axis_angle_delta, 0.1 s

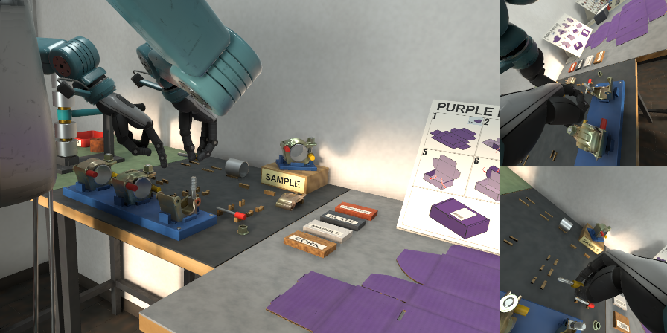R 503 -27 125, -8 0 -100, 97 -23 -8, 2, tips 13 40 124, 22 62 127, 4 53 124. L 387 36 117, -1 1 -100, -73 68 1, 0, tips 33 -78 94, 29 -110 121, 5 -40 64. Base. Camera -147 -628 335, 79 55 -25, 58 -81 6

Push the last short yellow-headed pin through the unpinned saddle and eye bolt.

right position: -2.0 -5.0 -0.1; rotation: -0.03 1.00 0.05 10.4; gripper: 0.0; thumb: 0.1 0.6 -0.2; index: -0.1 -0.5 -0.2; middle: 0.0 -0.1 0.0
left position: 0.1 -0.3 -1.0; rotation: -0.57 -0.81 0.13 0.3; thumb: 0.0 0.0 0.0; index: 0.0 0.0 0.0; middle: 0.0 0.0 0.0
